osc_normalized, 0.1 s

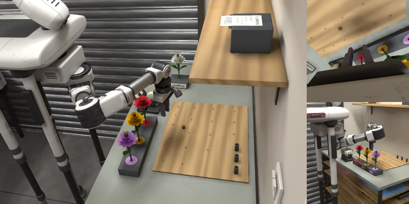R 616 33 156, -1 0 -100, -23 -97 0, 29. Base. Camera 910 -976 997, -26 76 -60, 96 25 -10

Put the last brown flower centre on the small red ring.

[0.086, 0.070, -0.096, 0.000, 0.000, 0.000, 0.47, 0.000, 0.000, 0.000]
